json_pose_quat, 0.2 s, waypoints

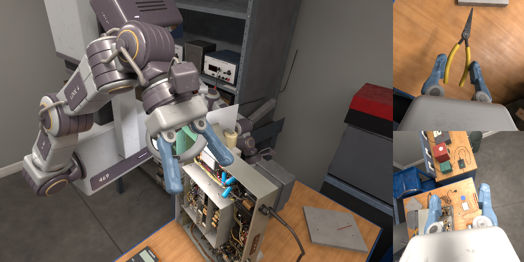R 514 -182 630, 69 -14 -71, -20 -98 0, 72. L 406 458 114, 58 11 -81, 19 -98 0, 43. Base. Camera 654 -385 841, -51 68 -53, 78 62 5
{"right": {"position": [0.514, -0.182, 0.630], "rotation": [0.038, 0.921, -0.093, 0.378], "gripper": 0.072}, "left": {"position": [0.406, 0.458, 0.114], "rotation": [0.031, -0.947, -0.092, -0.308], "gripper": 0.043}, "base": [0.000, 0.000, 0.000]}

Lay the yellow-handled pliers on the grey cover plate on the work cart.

{"right": {"rotation": [0.038, 0.921, -0.093, 0.377]}, "left": {"position": [0.407, 0.458, 0.114], "rotation": [0.030, -0.946, -0.091, -0.309], "gripper": 0.033}, "base": [-0.012, 0.047, -0.117]}
